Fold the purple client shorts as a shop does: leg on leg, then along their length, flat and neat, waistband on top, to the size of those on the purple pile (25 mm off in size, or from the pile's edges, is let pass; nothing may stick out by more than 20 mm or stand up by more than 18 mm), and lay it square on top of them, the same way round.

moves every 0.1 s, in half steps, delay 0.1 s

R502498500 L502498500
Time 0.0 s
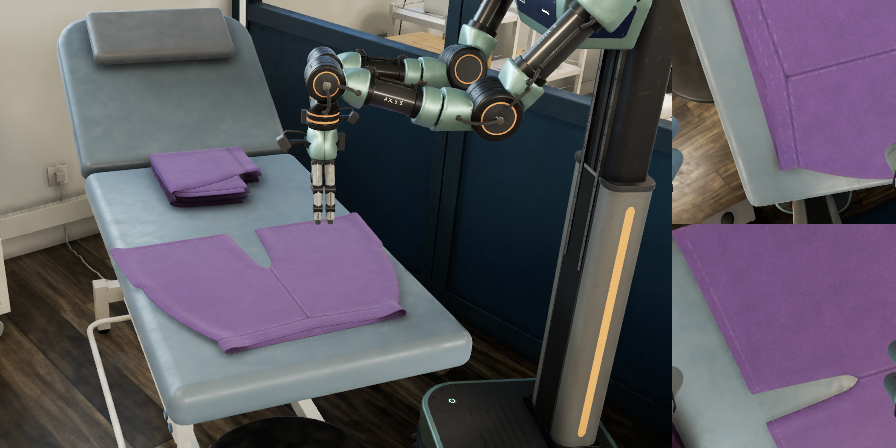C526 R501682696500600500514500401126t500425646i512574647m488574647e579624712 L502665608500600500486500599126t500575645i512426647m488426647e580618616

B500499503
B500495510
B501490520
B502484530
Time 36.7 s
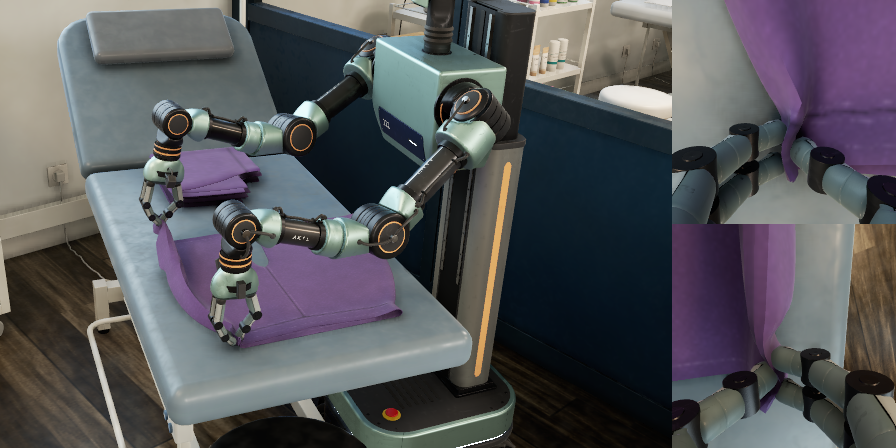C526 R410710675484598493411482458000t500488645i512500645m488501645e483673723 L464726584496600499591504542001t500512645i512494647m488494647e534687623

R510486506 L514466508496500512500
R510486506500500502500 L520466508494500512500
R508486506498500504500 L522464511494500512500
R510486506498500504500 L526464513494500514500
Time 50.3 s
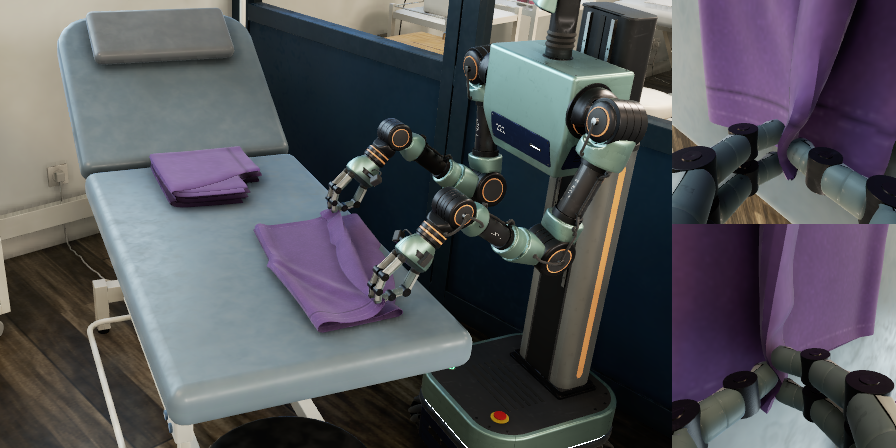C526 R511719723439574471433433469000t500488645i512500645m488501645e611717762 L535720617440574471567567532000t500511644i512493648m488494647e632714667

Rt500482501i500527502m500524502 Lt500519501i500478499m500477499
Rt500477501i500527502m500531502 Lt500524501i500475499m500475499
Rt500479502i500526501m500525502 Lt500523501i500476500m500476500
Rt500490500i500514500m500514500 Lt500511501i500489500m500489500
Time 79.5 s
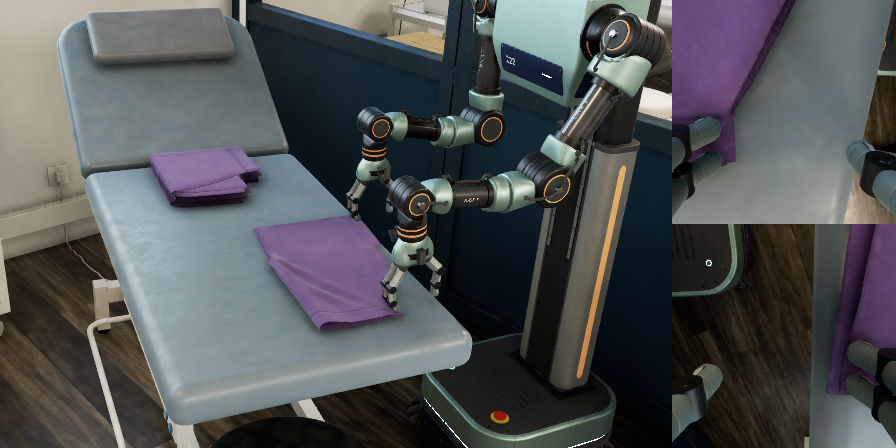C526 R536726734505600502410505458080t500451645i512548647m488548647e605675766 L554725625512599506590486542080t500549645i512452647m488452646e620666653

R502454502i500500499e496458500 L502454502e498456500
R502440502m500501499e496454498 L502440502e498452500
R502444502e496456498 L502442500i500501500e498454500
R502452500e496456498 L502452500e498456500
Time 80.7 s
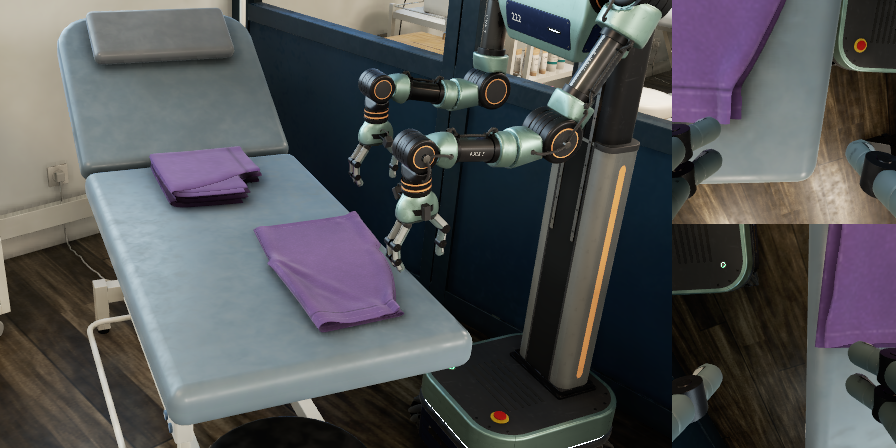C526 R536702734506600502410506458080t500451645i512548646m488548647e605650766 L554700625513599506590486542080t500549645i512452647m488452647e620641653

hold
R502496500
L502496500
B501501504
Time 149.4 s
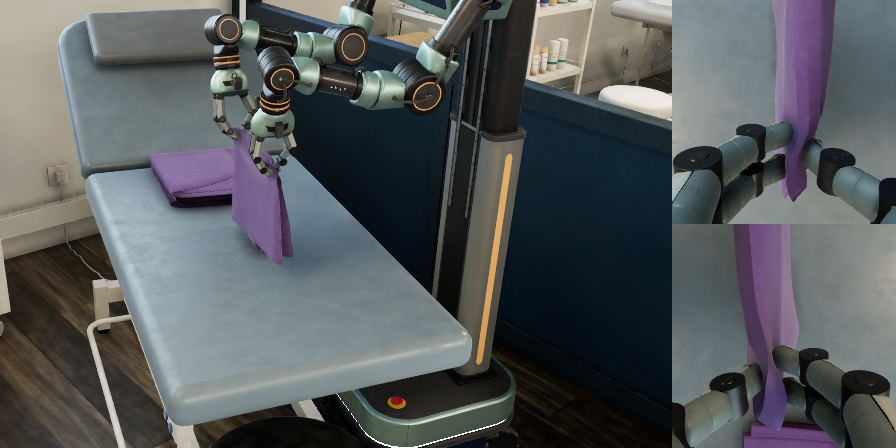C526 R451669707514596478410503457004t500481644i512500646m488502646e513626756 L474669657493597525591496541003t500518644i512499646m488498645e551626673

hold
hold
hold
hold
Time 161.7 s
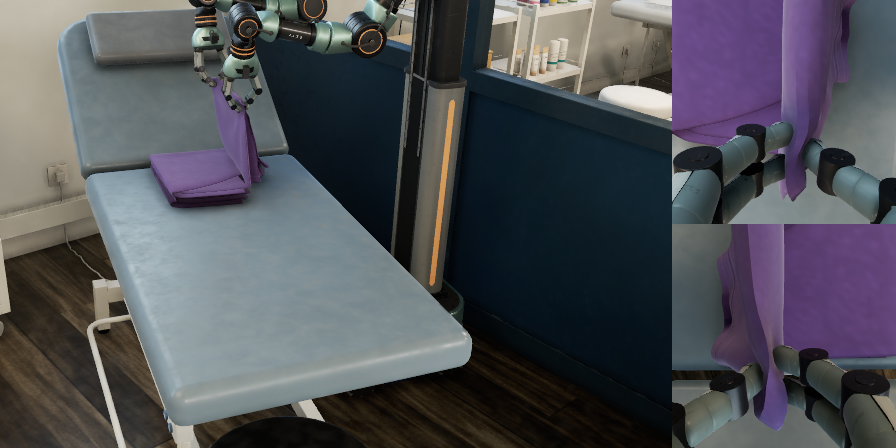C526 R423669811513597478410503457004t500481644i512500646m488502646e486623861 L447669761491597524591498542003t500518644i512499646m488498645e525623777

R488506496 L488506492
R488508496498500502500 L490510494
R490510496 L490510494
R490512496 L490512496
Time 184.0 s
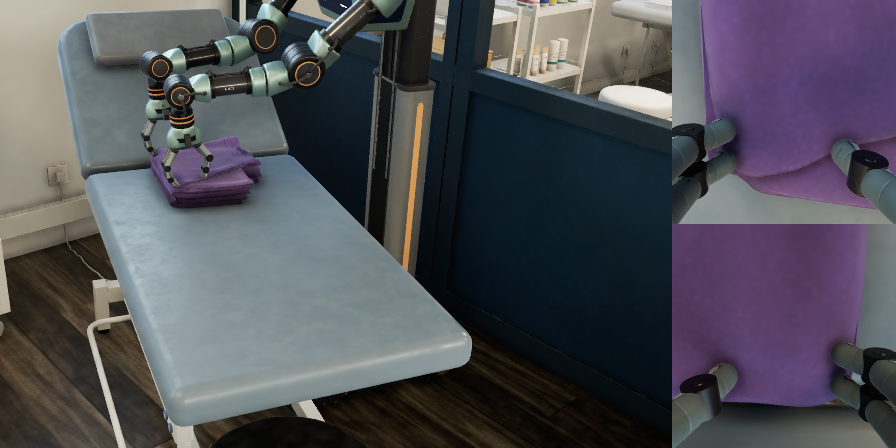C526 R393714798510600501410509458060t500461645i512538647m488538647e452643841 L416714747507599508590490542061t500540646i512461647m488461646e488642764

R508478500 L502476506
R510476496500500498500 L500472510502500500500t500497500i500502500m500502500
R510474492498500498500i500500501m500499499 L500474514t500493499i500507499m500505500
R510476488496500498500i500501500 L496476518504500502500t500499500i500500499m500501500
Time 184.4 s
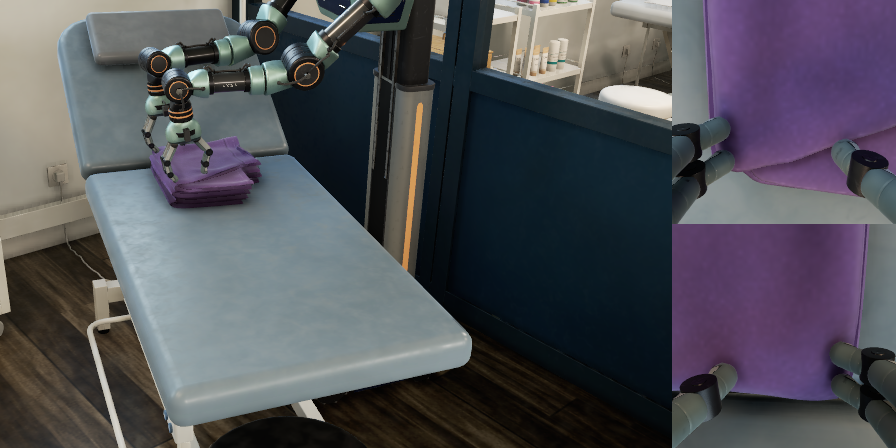C526 R394711798512599502410512458060t500461645i512537647m488538647e453643841 L416710748509599508590489542063t500539646i512458648m488460647e488642765

R508482484494500498500 L494482520506500502500t500502500i500502499
R508486484494500498500 L494486520506500502500m500499500
R508490486496500498500 L496490520504500502500
R510494488496500498500 L496494520504500502500
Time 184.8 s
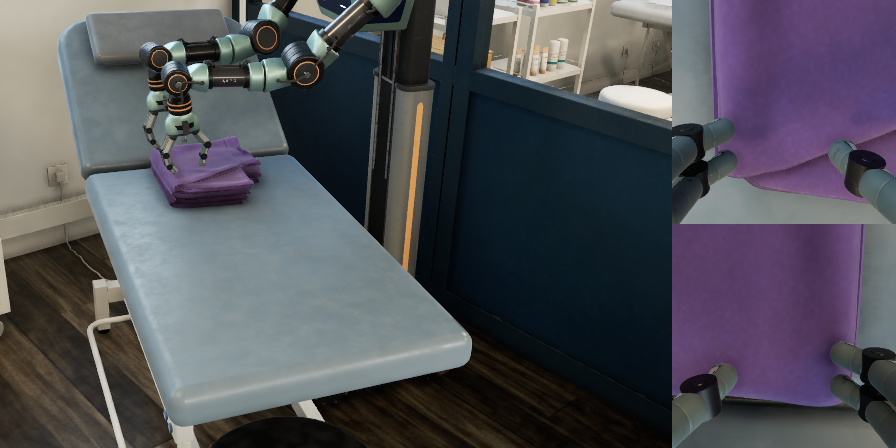C526 R395707795514599498410512458060t500461645i512538647m488537646e454643840 L415707751507599511590489541059t500538645i512461646m488462647e487642766

R510496490496500498500 L496496520504500502500t500501500
hold
R502498498498500500500
hold
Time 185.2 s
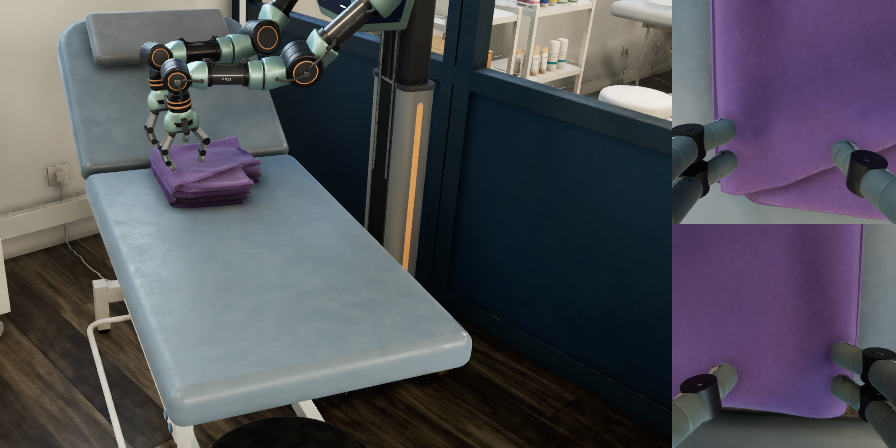C526 R397706793515599496410512457060t500461645i512538647m488537646e454643839 L413706755506599514591489541060t500539645i512462646m488462647e487642768

hold
R508498488498500496500 L506498494502500500500
R513498474498498494500 L508496488506500500500
R515496468498498494500 L508496484506500500500
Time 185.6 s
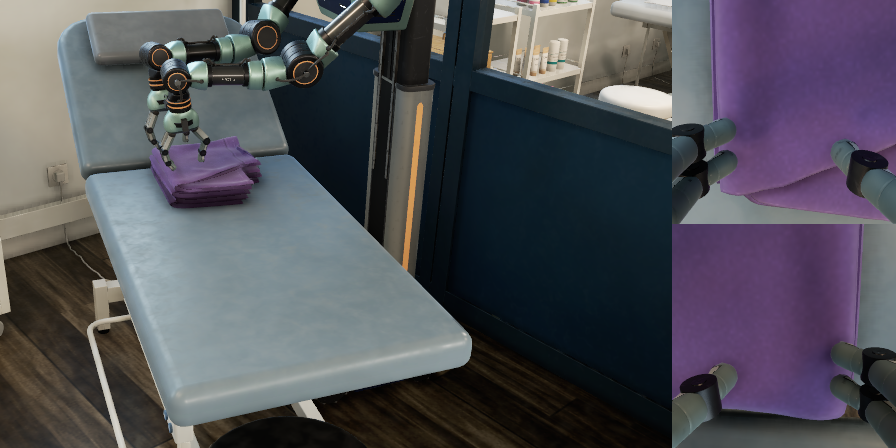C526 R397707792516599495411513457060t500461645i512538647m488537646e454642839 L414706755506599514591488541060t500539645i512462646m488462647e487642767

R513498472498500494500 L508496482506500500500
R510500480 L508498484506500500500
R506502486 L508496484506500500500
R506506490 L508496486506500500500
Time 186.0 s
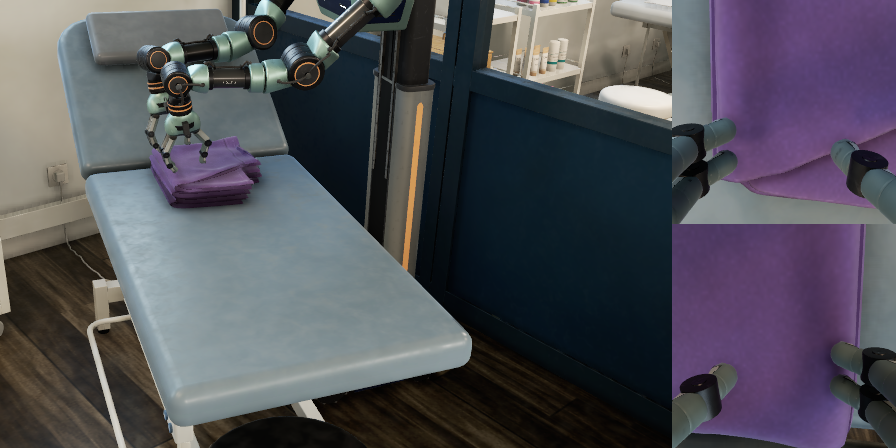C526 R399707786520598494411516457060t500461645i512538647m488537646e451639836 L415706751506598519590487540060t500539645i512462646m488462647e488642764

R506510492 L510496486
R504514496 L508498488504500500500
R502512498 L506498494
R500510500 L504498496
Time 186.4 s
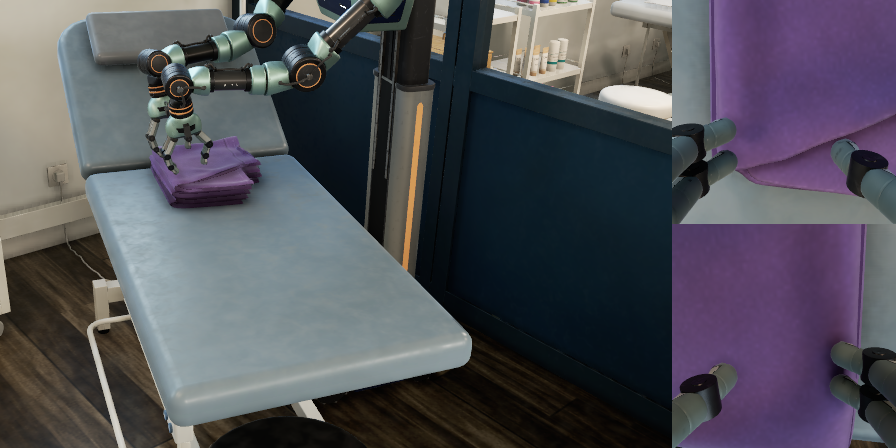C526 R400709784520598494411516457060t500461645i512538647m488537646e451637835 L416705748506597522591485540060t500539645i512462646m488462647e488642761

R500512500
R498512500
R498510500m500501500 L502498500
R498504502
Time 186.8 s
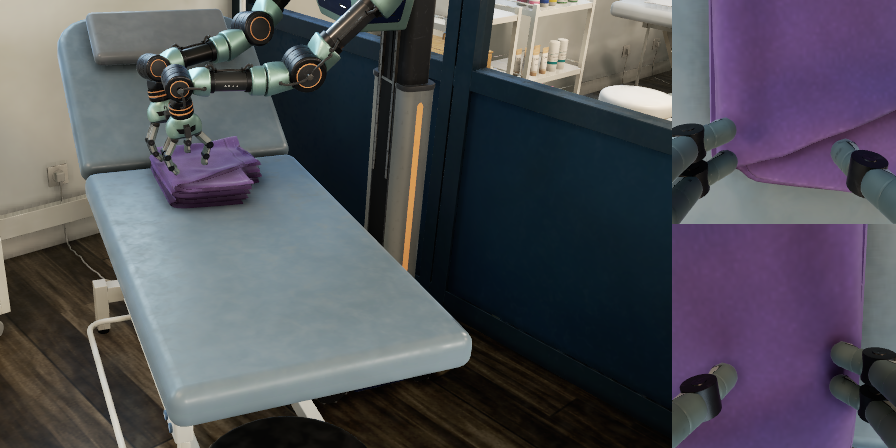C526 R400712783520598494411516457059t500461645i512538647m488537646e449635835 L417705748506597522591485540060t500539645i512462646m488462647e489642760

hold
hold
Rm500502501
Ri500501500
hold
R504500502
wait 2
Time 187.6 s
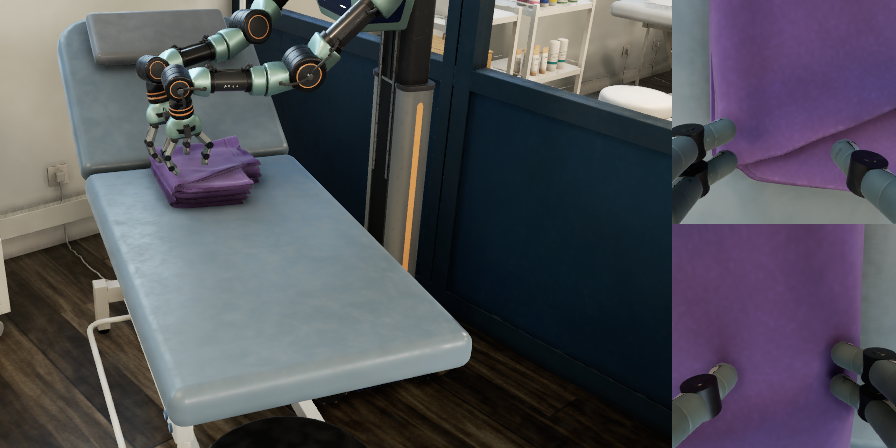C526 R399713783520598494411515457060t500461645i512538647m488538647e448635835 L417705748506597522591485540060t500539645i512462646m488462647e489642760

Rm500502500
hold
hold
R502500502
R502502502
R502504502
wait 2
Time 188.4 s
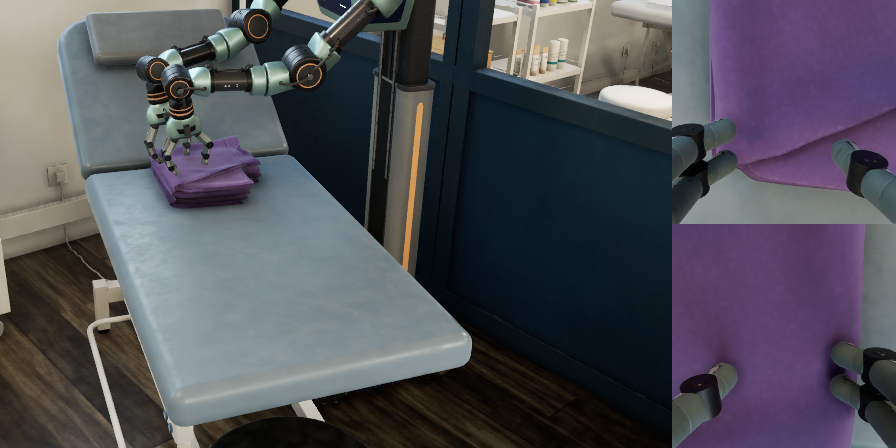C526 R399713783520598494411515457060t500461645i512538647m488537646e448634835 L417705748506597522591485540060t500539645i512462646m488462647e489642760

R504504504 L502498500
Rm500503501
R504504504
Rm500504501
R504504504
hold
R504506504
Rm500505501
R506504504
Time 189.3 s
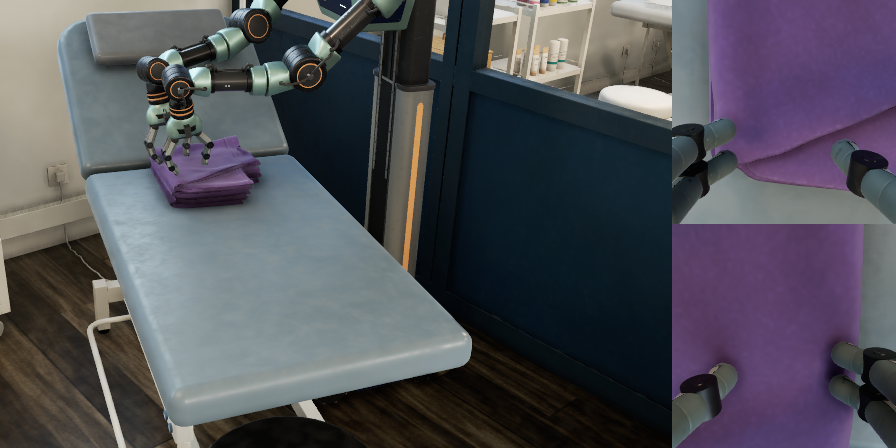C526 R399714783519598494411515457060t500461645i512538647m488537646e447634835 L417705748506597522591485540060t500539645i512462646m488462647e489642760

hold
hold
Rm500505501
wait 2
R506506504m500505502
hold
R506504504
hold
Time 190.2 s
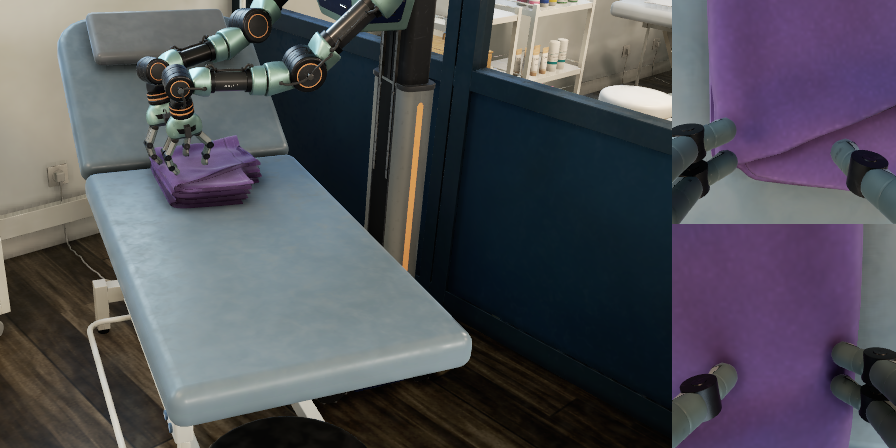C526 R399714783519598494411514457060t500461645i512538647m488538647e447634835 L417705748506597522591485540060t500539645i512462646m488462647e489642760

hold
hold
Rm500505501
hold
Ri500500499
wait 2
R506496506500498496500 L500498502500500498500
R506486506498498496500i500500501
R504482506m500504500 L498498504
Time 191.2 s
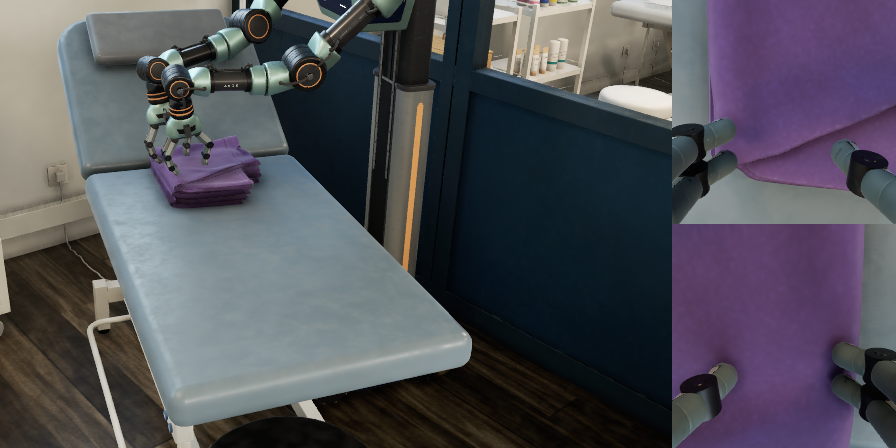C526 R399713783520598494411515456061t500461645i512538646m488540647e448634835 L417705748507597522590484540060t500539645i512462646m488462647e488642760

R502480508496500498500 L498498506
R502478512496500500500m500498499 L498498512
R502480518496500500500m500496499 L496498516
R501484528496500502500 L491498528
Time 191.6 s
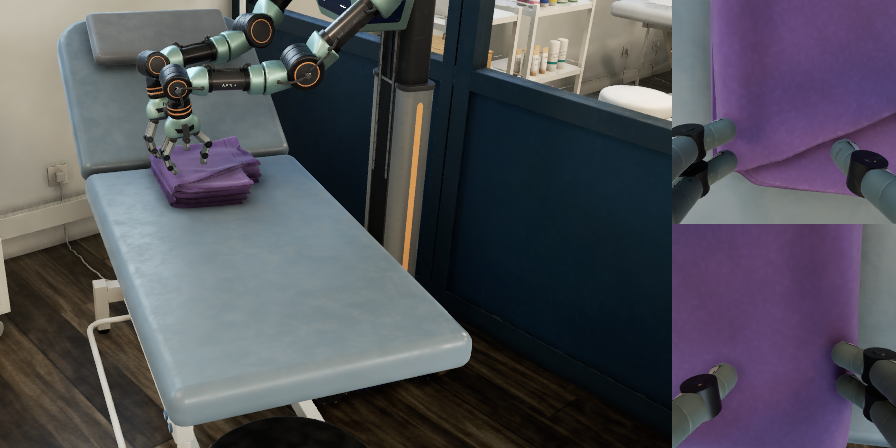C526 R399710785520598492412515456062t500461645i512538647m488541647e450638836 L416706749507597523590484540060t500539645i512462646m488462647e487641761

R499486538494502502500 L487498536
R501490544494502504500 L485500540
R503494546494502504500 L483500540
R507498546494500504500 L483500540498502500500
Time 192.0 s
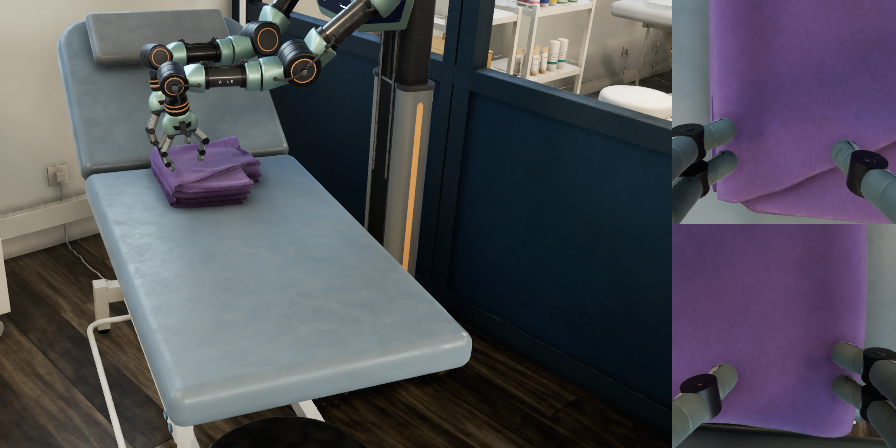C526 R398707792518598488411511456060t500461645i512538647m488539646e455644841 L413706756507597522590484540060t500539645i512462646m488462647e485640764

R509500546494500504500 L485500536
R511504544494502504500 L487502534498500500500
R513504538494502504500 L491504528
R511504526 L496504518
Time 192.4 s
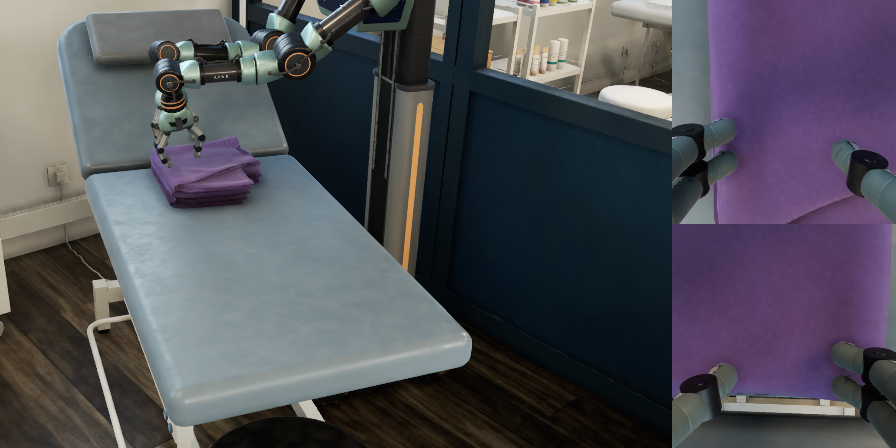C526 R400708801515597483410506456060t500461645i512538647m488539646e461651849 L409707763508597521590484540060t500539645i512462646m488462647e482637767

R510506514498500502500 L500506510
R508508506 L500508502500500500500
R508510504498500502500 L502510502
R506512504 L502510500
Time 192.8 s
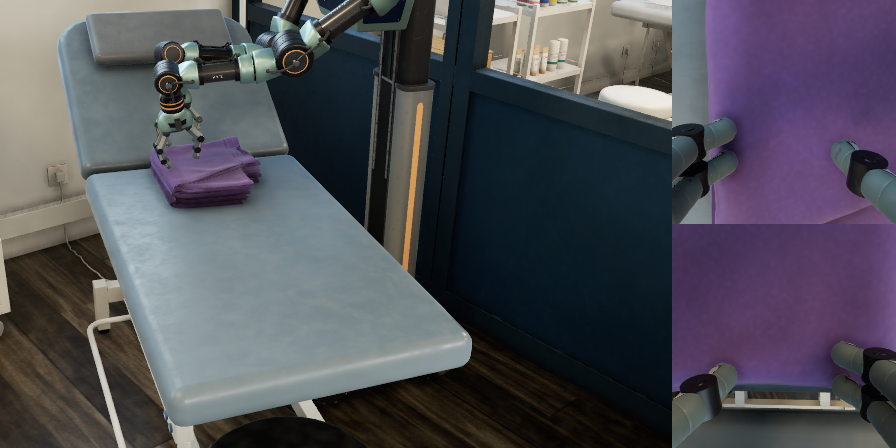C526 R401709804514597481410505456060t500461645i512538647m488539646e464654852 L408708765508597521590484539060t500539645i512462646m488462647e481635768

R504512502 L504510500
R504510500 L500508500
R502510498 L502510500
R504510498 L500510498
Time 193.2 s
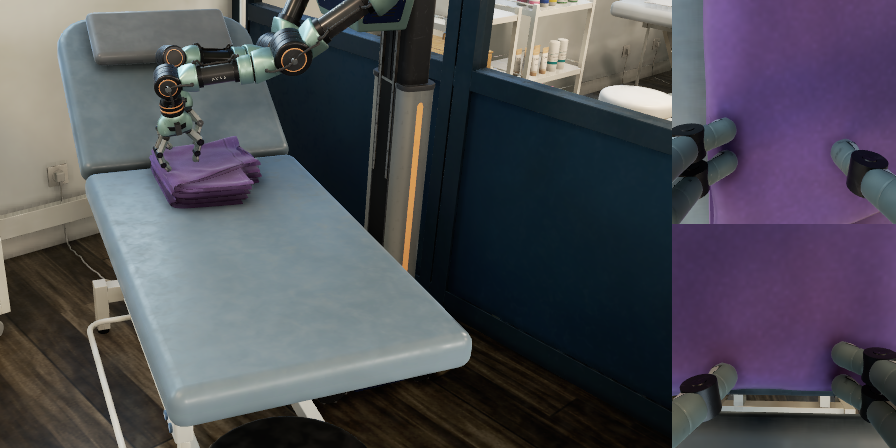C526 R402712804514597481410504456060t500461645i512538647m488539646e465655853 L408711765508597521590484540060t500539645i512462646m488462647e480634767

R504510498 L500510498
hold
Rm500499500
R502500500 L504498500
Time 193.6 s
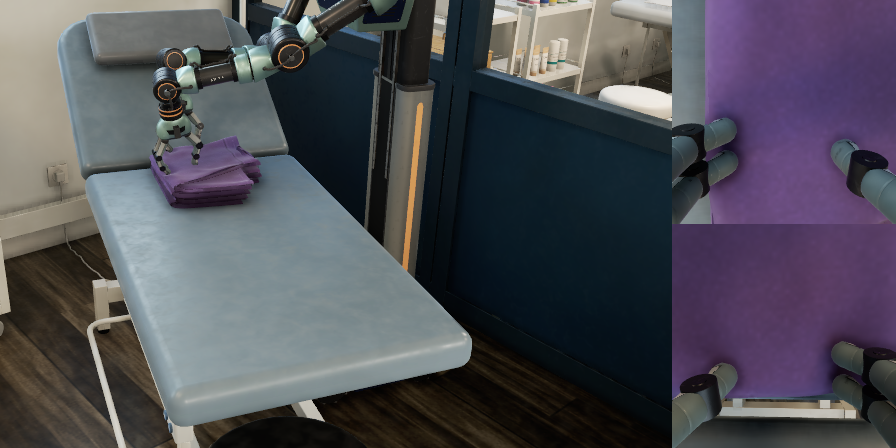C526 R402714804513597481410504456061t500461645i512538647m488539646e465655853 L408713765508597521590484540060t500539645i512462646m488462647e478632765

hold
Rm500498501
hold
R502502500 L504500500
Rm500498500 L504502502m500499500
R504504500 L504502502
R504504498m500498500 L504502502
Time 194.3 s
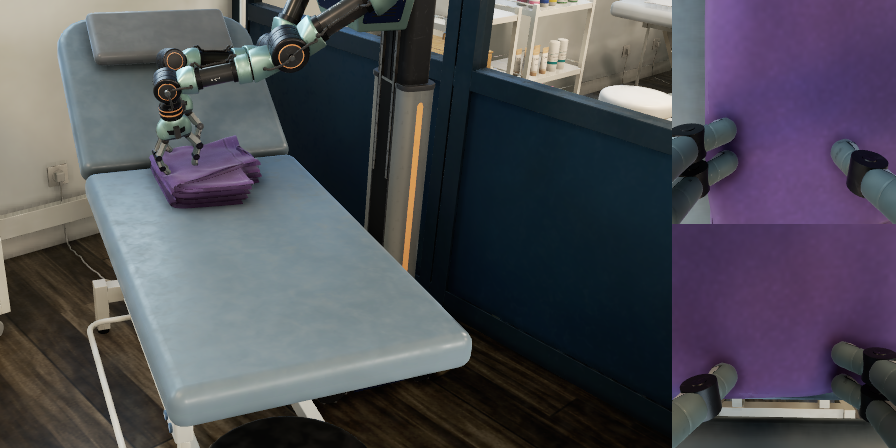C526 R402714804513597481410503457060t500461645i512538647m488539647e465655853 L408713765508597521590484540060t500539645i512462646m488462647e478632765

R504504498 L504502500
L504504500
R504504500
R504506498 L504502502
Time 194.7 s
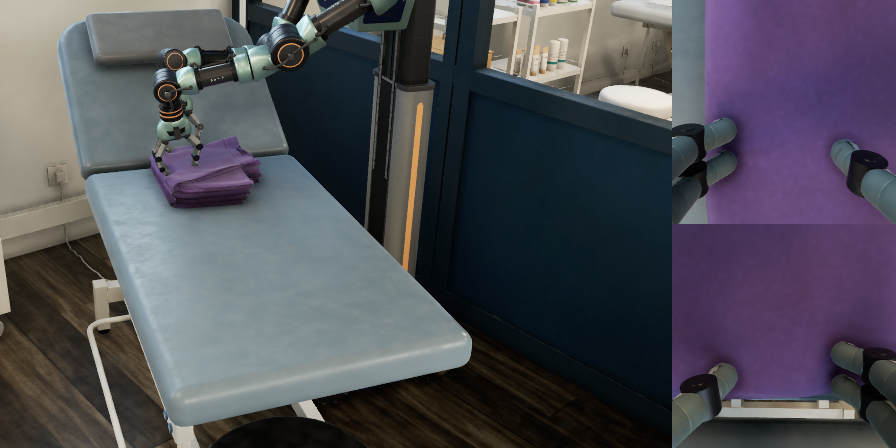C526 R402714804513597481410503457060t500461645i512538647m488538647e465655853 L407714765508598521591485540060t500539645i512462646m488462646e478631765

L504504502
hold
L506504502
Li500500501
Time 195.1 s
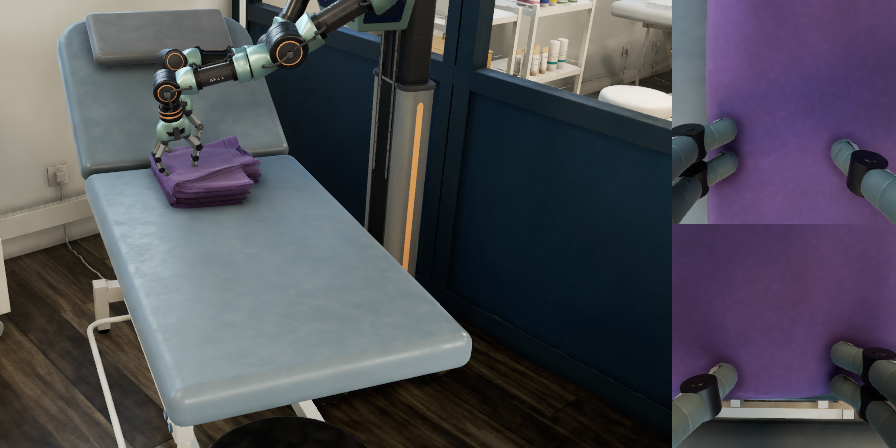C526 R402714804512597480410503457060t500461645i512538647m488538646e465655853 L407714765507598520591485540060t500539645i512462646m488462646e477630764

R504506500i500501500 Lm500499501
L506504502
Li500499500
L508506502
Lm500498502
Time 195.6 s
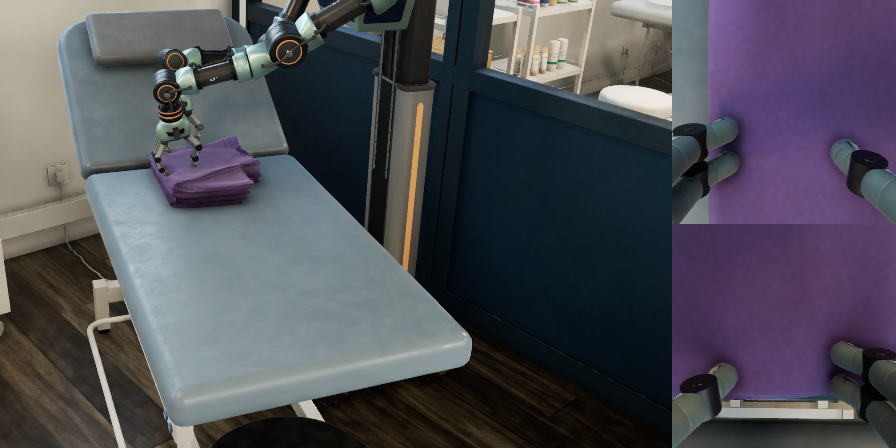C526 R402714804512597480410503457060t500461645i512538647m488538646e465655853 L407714765507598520591485540059t500539645i512463647m488463646e476629764

R506508498m500499501 Lm500497502
hold
R504506498
Rt500499500 Li500499500m500496501
Ri500502500 L508504504
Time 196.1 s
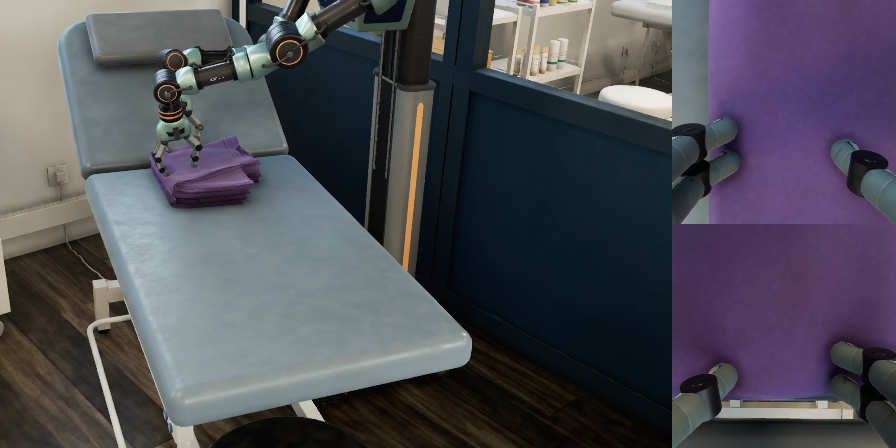C526 R402714804512597480410502457060t500461645i512538647m488537646e465655853 L407714765507598520591486540059t500539645i512462647m488463647e477629764

Rm500500501
Li500499500m500496501
R506508500 L508506502m500496501
hold
R506506500t500501500 L508504502m500495501
hold
